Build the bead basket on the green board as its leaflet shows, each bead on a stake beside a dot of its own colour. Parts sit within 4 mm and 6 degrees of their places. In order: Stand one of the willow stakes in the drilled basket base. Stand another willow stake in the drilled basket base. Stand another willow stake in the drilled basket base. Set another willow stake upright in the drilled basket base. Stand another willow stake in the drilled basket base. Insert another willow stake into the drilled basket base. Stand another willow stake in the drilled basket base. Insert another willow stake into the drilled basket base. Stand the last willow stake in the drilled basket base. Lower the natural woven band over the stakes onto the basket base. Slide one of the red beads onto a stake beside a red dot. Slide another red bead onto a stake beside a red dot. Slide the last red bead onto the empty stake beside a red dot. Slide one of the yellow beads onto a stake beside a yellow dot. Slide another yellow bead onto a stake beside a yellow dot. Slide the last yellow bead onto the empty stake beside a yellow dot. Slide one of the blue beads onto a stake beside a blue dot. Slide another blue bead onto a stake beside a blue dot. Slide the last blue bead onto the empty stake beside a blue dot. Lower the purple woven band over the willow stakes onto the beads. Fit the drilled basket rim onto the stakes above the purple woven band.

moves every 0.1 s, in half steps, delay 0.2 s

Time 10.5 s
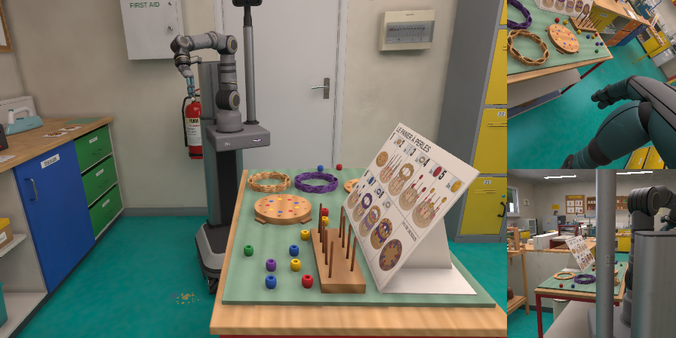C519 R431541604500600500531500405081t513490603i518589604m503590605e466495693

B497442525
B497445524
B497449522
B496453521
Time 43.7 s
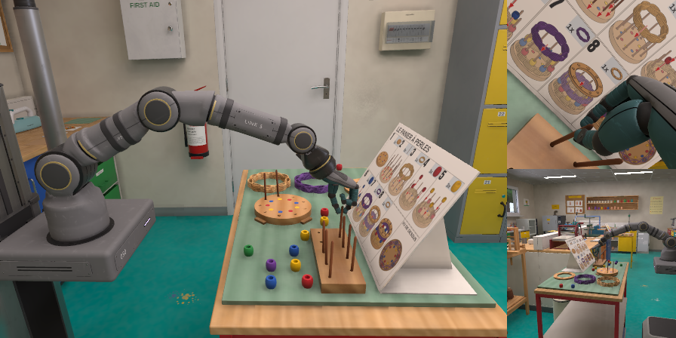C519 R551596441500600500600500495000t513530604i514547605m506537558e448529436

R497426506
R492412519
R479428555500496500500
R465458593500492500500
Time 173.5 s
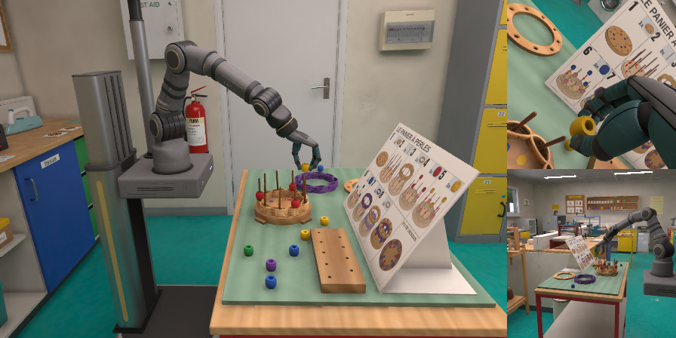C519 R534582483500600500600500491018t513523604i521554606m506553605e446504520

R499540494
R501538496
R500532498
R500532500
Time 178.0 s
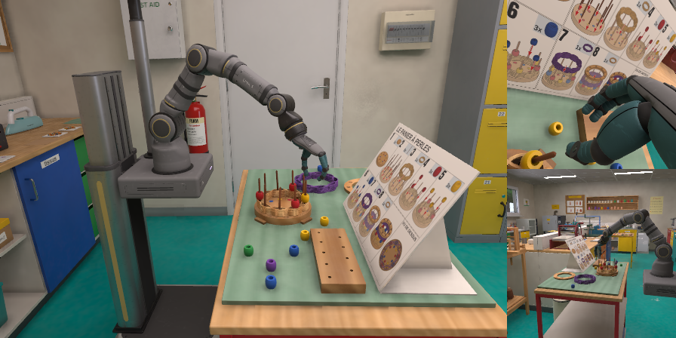C519 R539586476500600500570500428036t513515605i520564606m506564606e459507534

R511502484498550500500
R511502484498550500500
R513502484498550500500
R513502484498550500500
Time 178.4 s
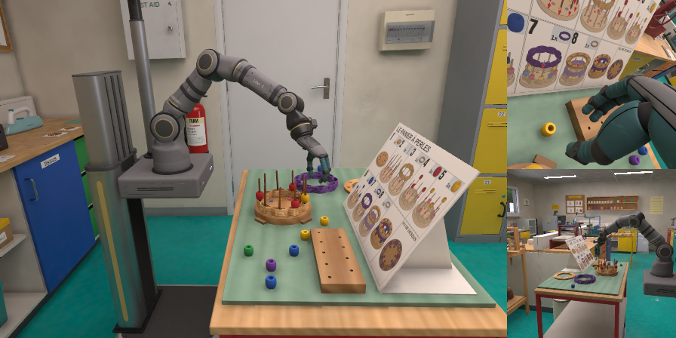C519 R541586474500600500547500412036t513515605i520564606m506564606e466512539

R513504484500550500500
R513504484500550500500
R511504484500550500500
R511506484500550500500
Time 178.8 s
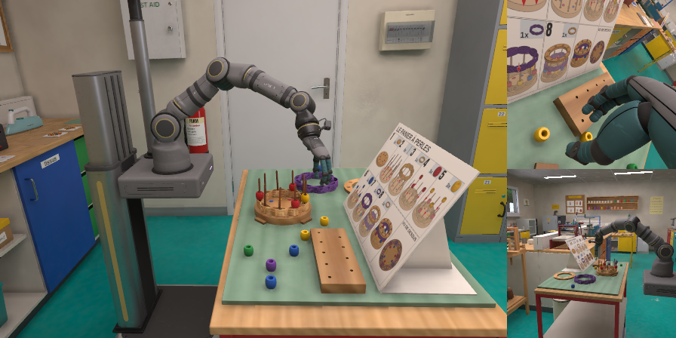C519 R543586471500600500521500402036t513515605i520564606m506564606e473519542

R511518484500550500500
R511538486500548500500
R511574488500538500500
R506602491500526500500
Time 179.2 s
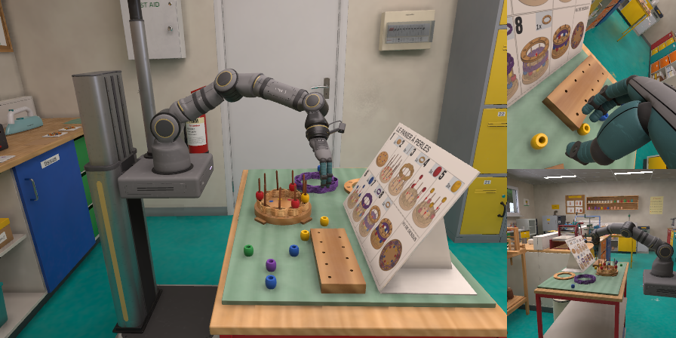C519 R545588469500600500492500400036t513515605i520564606m506564606e479528540

R503610494
R500594498
R500560500
hold
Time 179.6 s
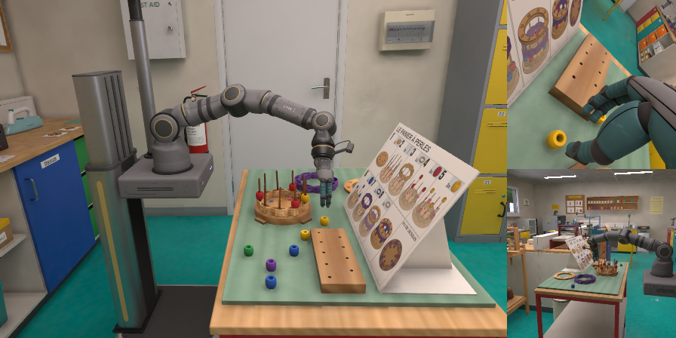C519 R546603468500600500478500402036t513515605i520564606m506564606e484540536

hold
hold
hold
R498518498500500502500
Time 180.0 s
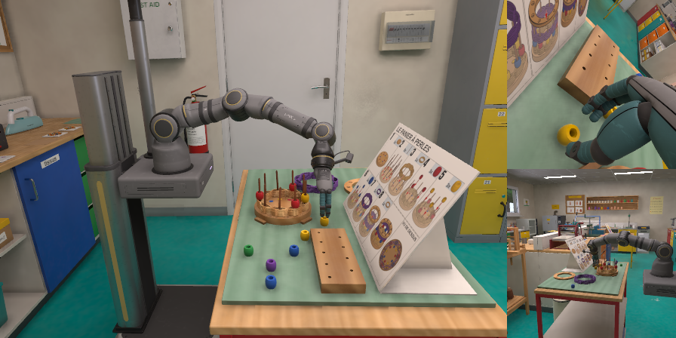C519 R546609468500600500478500402036t513515605i520564606m506564606e485544535

R497538495
R497548495
R499544496
R500526498
R500514500
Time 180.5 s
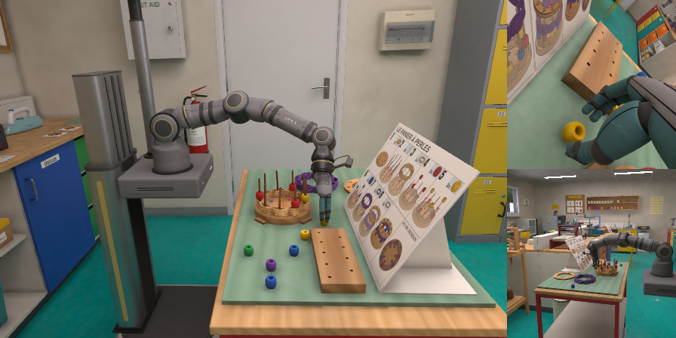C519 R545613467499600500478500403036t513515605i520564606m506564606e485546535

hold
Rt500504500i500495500m500496500
Rt500506500i500493500m500494500
Ri500493500
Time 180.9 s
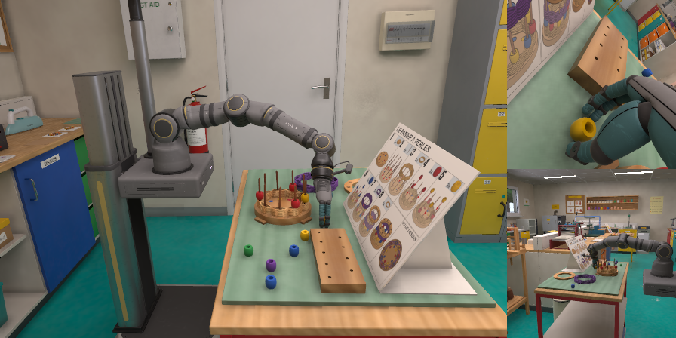C519 R545617467499600500478500403036t513515605i520564606m506564606e485548534

Rt500506500i500492500m500494500
Rt500505500i500493500m500494500
Rt500505500i500492500m500494500
Rt500500499i500498499m500494499
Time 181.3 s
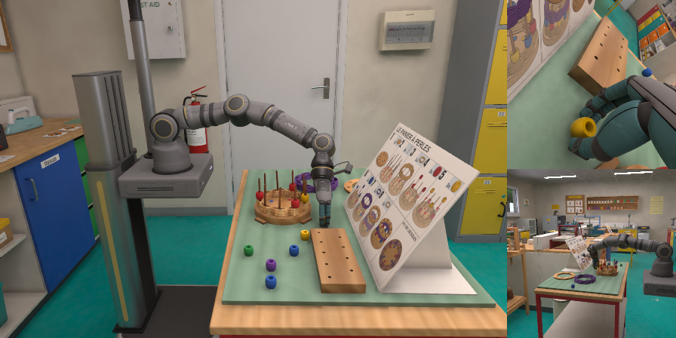C519 R545617467499600500478500402023t513521605i520556606m506558606e485548535

Rt500504499i499495499m500498499
Rt501510498i499494498m499498499
Rt501512498
R500494500t501509498i499495498
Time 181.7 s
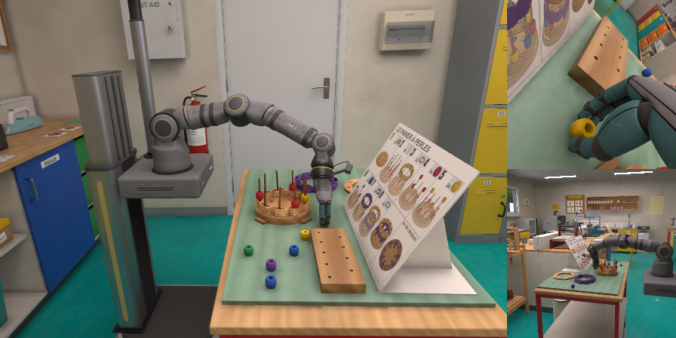C519 R545617467499600500478500403020t512520605i520552606m506552606e485548535

R500474500m500498499
R500446502i499494498
R500414512
R499392526
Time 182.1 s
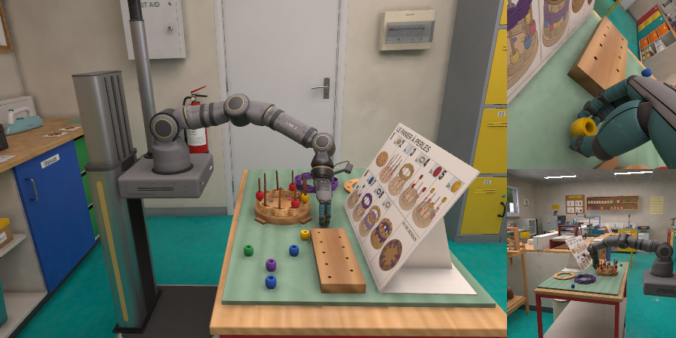C519 R545616467499600500478500403018t512522605i520553606m505553606e485548535

R500388553t502509498
R497394577500498500500
R483408595t502510498i499493498m500497499
R466420601
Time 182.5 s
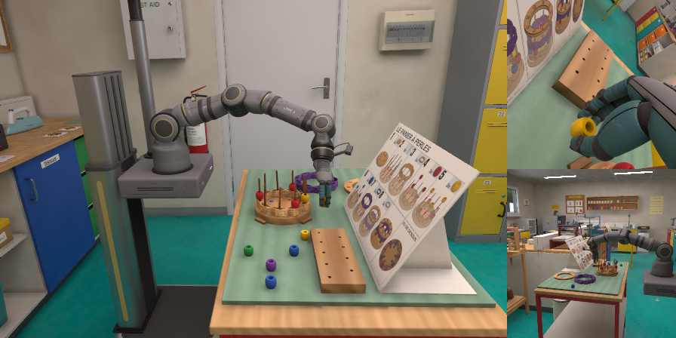C519 R546601471500600500478500402018t512522605i521553606m505553605e483539538

R444432599500498502500i498493498
R425438593
R410446586502498502500
R401452580
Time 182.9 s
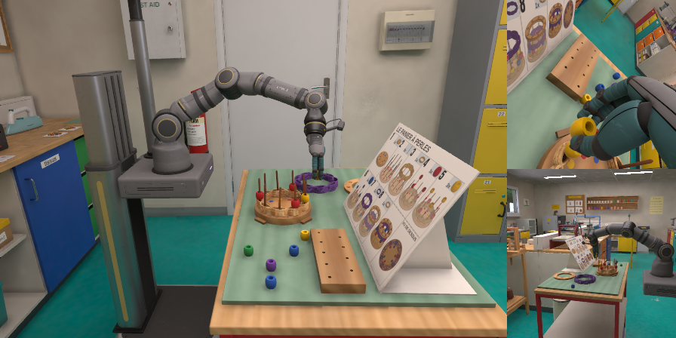C519 R542587486500600499479499402018t513523605i521553606m505553605e477526551

R395462577502498502500
R396474571e393434536
R418502553
R447528532
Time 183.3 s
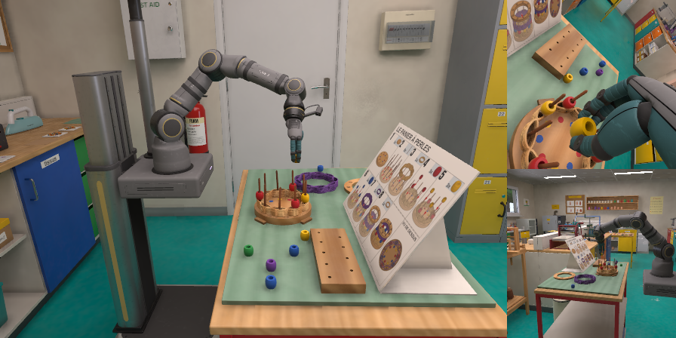C519 R527579500500600500480500402018t513523605i520553606m505553605e462511561

R475534513
Rt501509498m500498499
Rt501507498i499494498
hold
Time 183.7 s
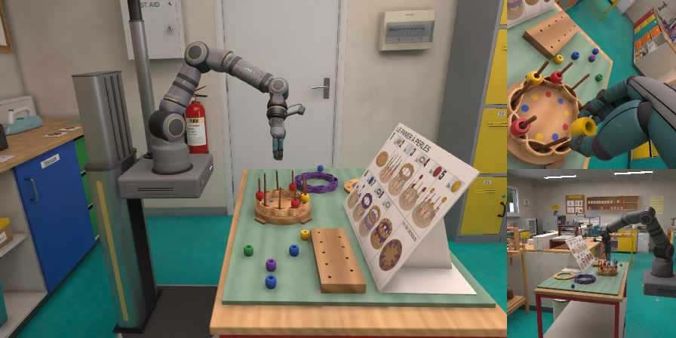C519 R516580507500600500481499402018t513523605i520553606m505553605e452506564

Rt501508498
Rm500499500
R499508496
R494522491
